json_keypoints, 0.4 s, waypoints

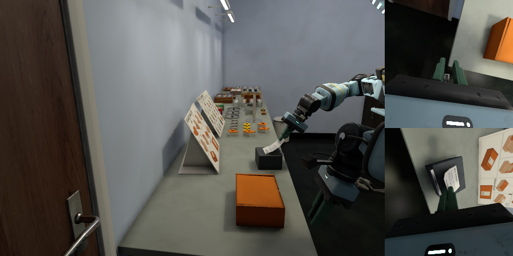R 397 -456 137, 57 3 -82, 82 4 57, 0. L 443 226 161, 35 -2 -94, -4 -100 0, 19. Base. Camera 647 817 552, 14 -95 -27, -99 -13 -4
{"right": {"points": [329.0, -460.0, 235.8, 388.6, -456.6, 131.1, 405.1, -455.8, 142.6]}, "left": {"points": [401.3, 227.9, 273.8, 442.5, 206.3, 161.5, 444.0, 245.6, 161.3]}, "base": [0.0, 0.0, 0.000]}

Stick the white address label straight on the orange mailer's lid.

{"right": {"points": [339.9, -459.2, 281.9, 399.6, -455.8, 177.4, 416.0, -454.9, 188.7]}, "left": {"points": [401.4, 228.0, 273.4, 442.7, 206.3, 161.0, 444.1, 245.7, 160.9]}, "base": [0.1, -0.1, 0.000]}
